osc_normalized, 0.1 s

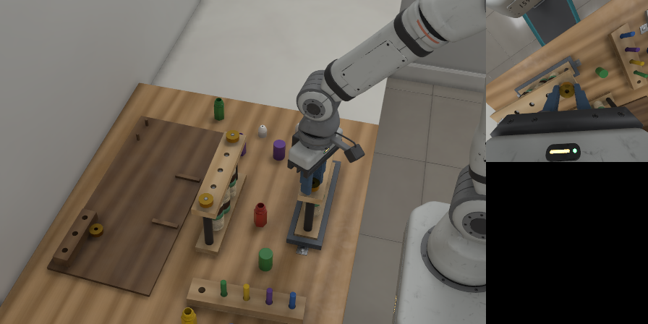R 372 -43 167, -1 1 -100, 42 91 0, 28. Base. Camera 274 777 1082, 19 -66 -72, -96 -27 -1

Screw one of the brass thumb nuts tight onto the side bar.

[0.000, 0.000, 0.000, 0.000, 0.002, -0.293, 1.00, 0.000, 0.000, 0.000]
